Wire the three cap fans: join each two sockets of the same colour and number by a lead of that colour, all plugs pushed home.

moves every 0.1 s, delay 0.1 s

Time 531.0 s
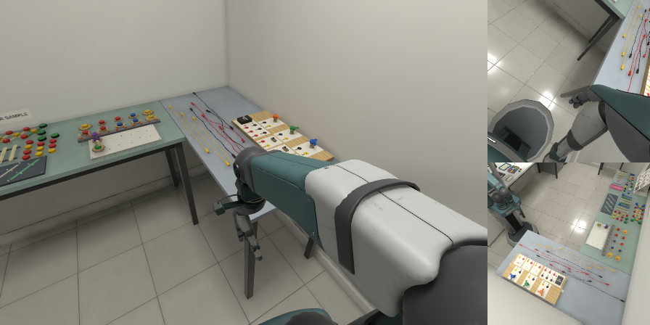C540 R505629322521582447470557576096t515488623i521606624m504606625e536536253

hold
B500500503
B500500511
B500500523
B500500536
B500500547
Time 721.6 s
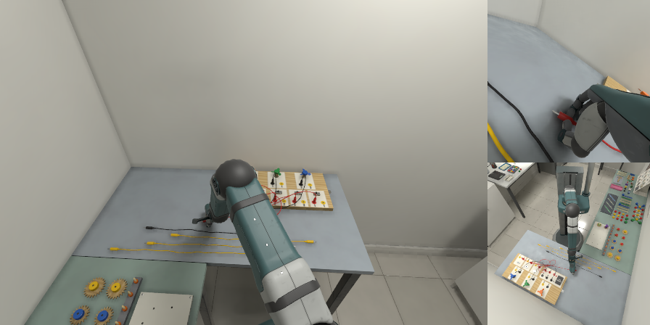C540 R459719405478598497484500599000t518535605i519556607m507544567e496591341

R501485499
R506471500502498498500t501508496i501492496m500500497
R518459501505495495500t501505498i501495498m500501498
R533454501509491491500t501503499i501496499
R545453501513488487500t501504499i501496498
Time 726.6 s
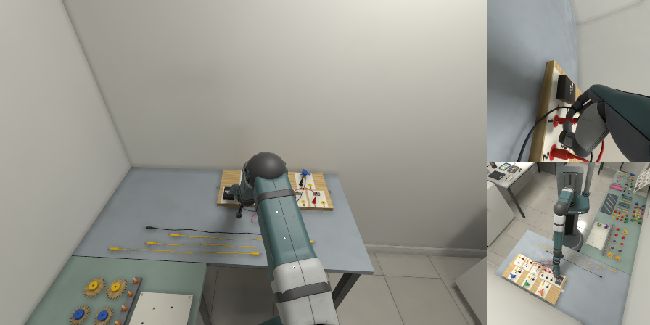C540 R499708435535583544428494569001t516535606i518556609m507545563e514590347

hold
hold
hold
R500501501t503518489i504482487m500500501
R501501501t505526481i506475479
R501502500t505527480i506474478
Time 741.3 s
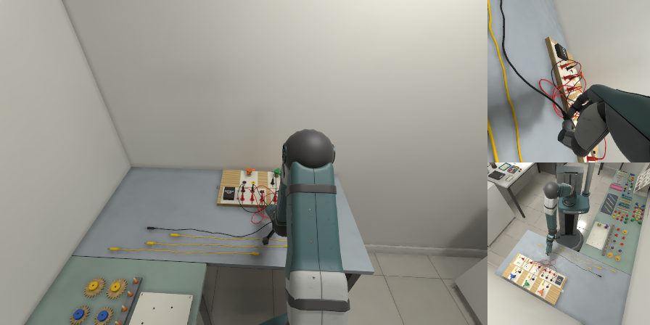C540 R534697396525594524470484594000t518535606i519557608m506543564e532566335

R474473528505521530500
R475483528505520530500
R475491527504520530500
R475496527504519530500
R474498527504519531500
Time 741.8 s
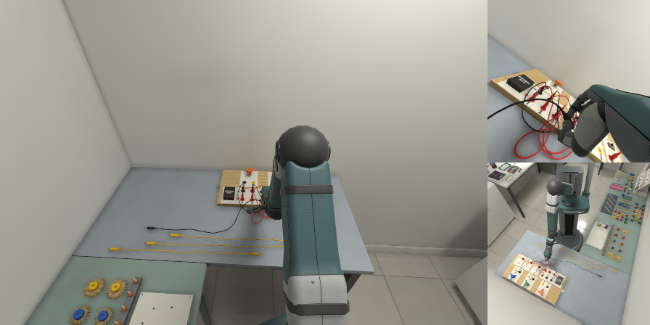C540 R519688411483594529517474595000t518535606i519557608m506544563e528565334

R474499527503518531500
R475500527503517531500
R475500526503517532500
R479501528502516531500
R497504536502515524500
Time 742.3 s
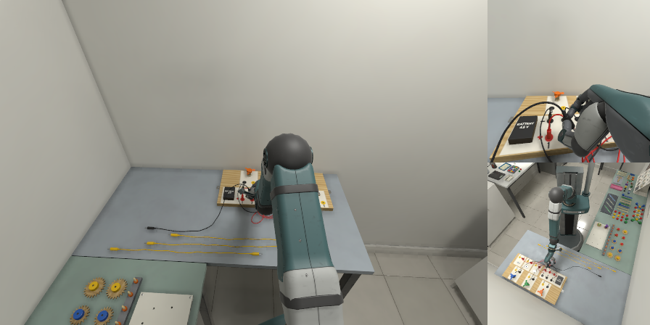C540 R505687426447572544556491582000t518535606i519557608m506544563e523574340

R518509544501514517500
R534512547501511509500
R540514543500508503500
R534520532500506500500
R524526520
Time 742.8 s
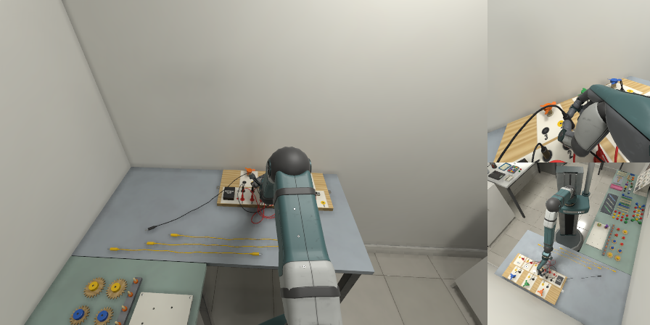C540 R517694447445563555571501571000t518535606i519557608m506544563e528589348

R513529509
R506525502
R503515499
R502505499500500500500
hold
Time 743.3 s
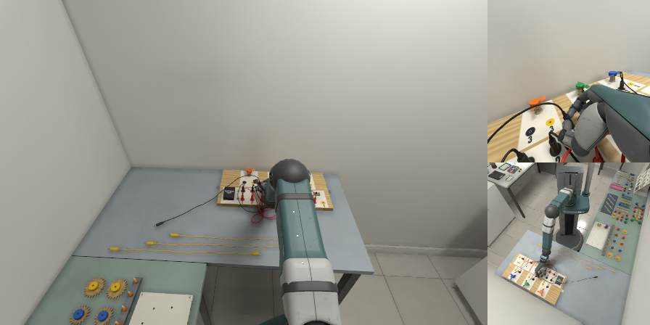C540 R520704450446563555572500570000t518535606i519557608m506544563e530599351

R501500500
R500501500500500499500
R500504501498497495500
R500508502496495491500
R500508502497496493500
R500507501499498497500
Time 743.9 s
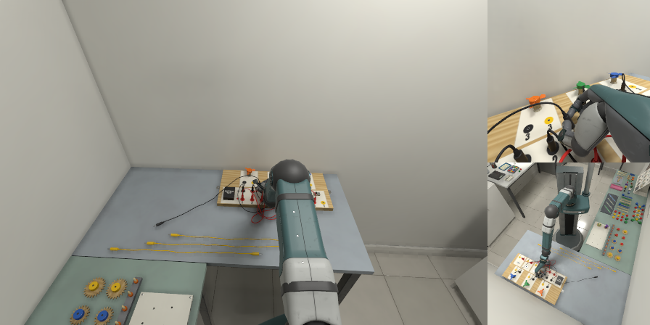C540 R521706450448569551568497573000t518535606i519557608m506544563e530600352

R500505500
R500505499
R501504499
R502504498
R502503498
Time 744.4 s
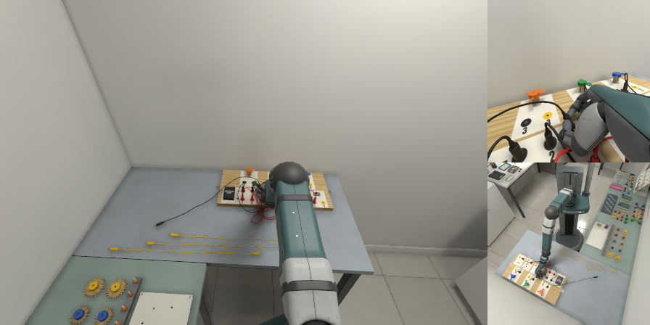C540 R521708450449570550568497574000t518535606i519556608m506544563e530602352

R502502498
R503501497501500500500
R505501495501500499500
R505501495500500498500
R505502495499499497500
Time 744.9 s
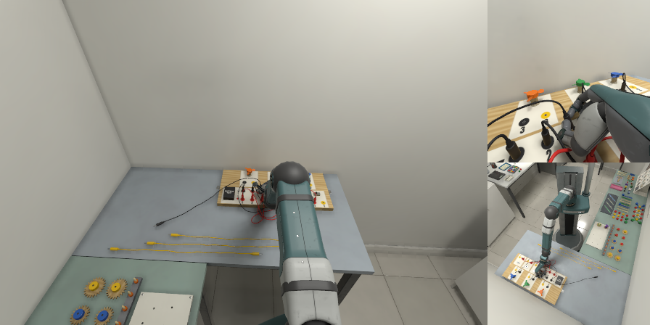C540 R522708449450570551568495574000t520535606i519557608m506544563e531601352

R504502496494495492500
R503501497491492488500
R501502499493493491500
R499503500
R499504500499499499500
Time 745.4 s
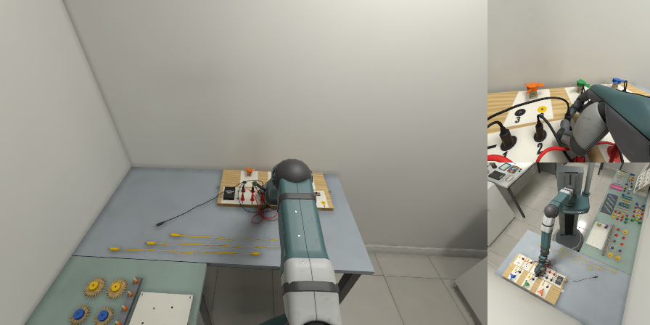C540 R524709448456580540560494579001t521534607i519556607m506544563e531599352

hold
hold
R499502499
R499501498
R499502498
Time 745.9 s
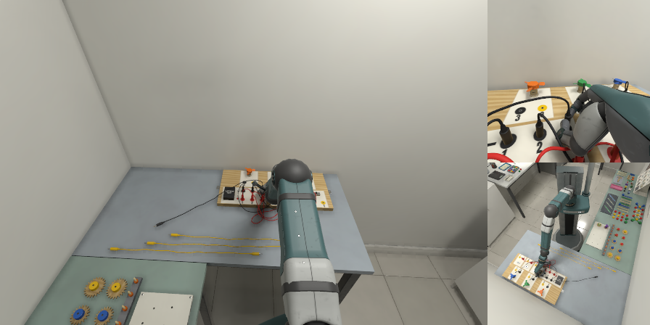C540 R524709447456581539560494580001t521534607i519556607m506544563e531598351

R499504499
hold
R500504498
R500504498
hold
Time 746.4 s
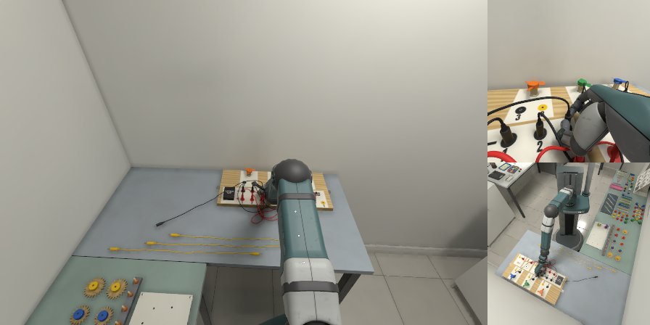C540 R523709447456581539560494580001t521534607i519557607m506544563e531599351

hold
hold
R500502500
R500501500t500519489i503484490m500500501
Rt501527481i505477482
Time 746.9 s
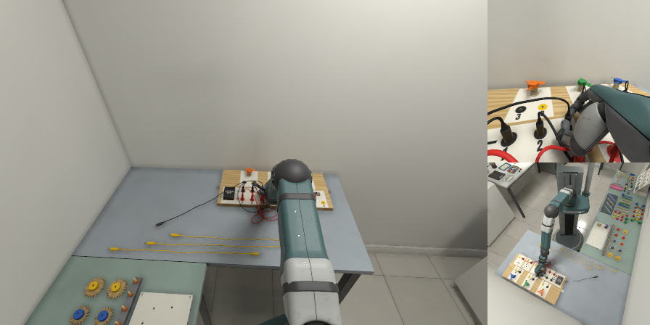C540 R523709447456581539560494580001t520534607i519557608m506544563e531599351

R501502500t502528480i506476481
R500503500t502528479m500501499
R500504499i506475480
hold
hold
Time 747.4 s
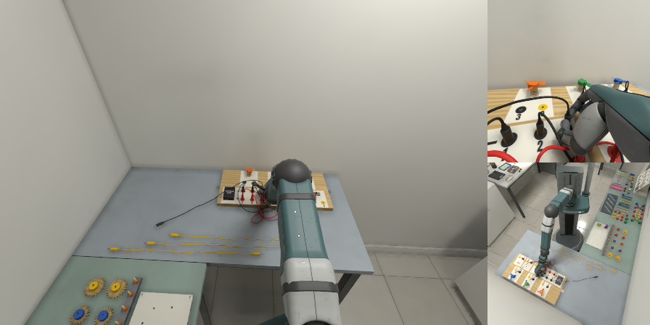C540 R523709447456581539560494580001t521535607i519557608m506545563e531599352

R500503499
R500502499
R500503499
R500505499
R499508498
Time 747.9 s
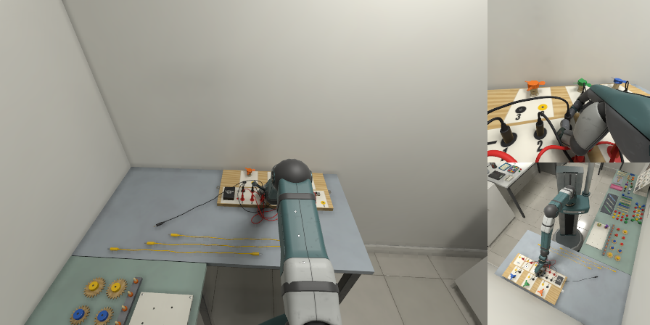C540 R523709447456581539560494580001t521535607i519557608m506545563e531599352

R499511498
R499513498
R499513498
R499514498
R499514498
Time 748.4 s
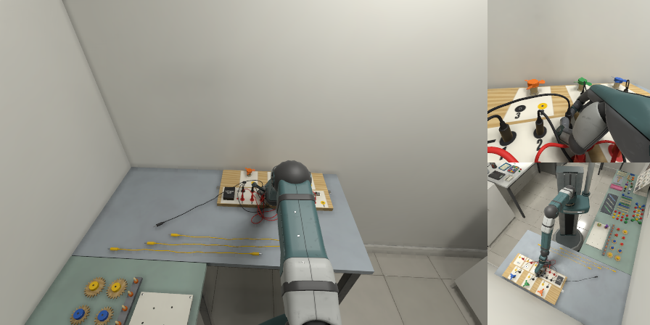C540 R523711448456581540560493580000t524537606i519557608m506545563e531601352

hold
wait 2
R499507498t499524483i506476482m500500501
R499501498t497514493i503487491m500499504
R498500498t495499500i500501498m500498508
R498500498500500500500t494491503i499508500m500499509
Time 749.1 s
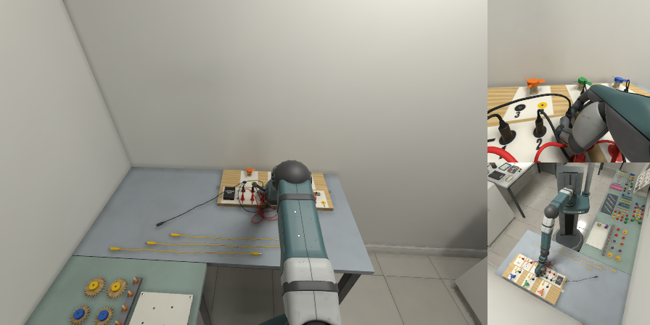C540 R524711447456581539560494580000t525537606i518557608m506545565e531599351

R499498499498497497500t494490503i499509500
R499494500496494493500t493490502i499508500m500500505
R498492500493489488500t492493499i499503500m500500502
R497492501490485484500t493496498
R497494503490480480500t495498498i500499500
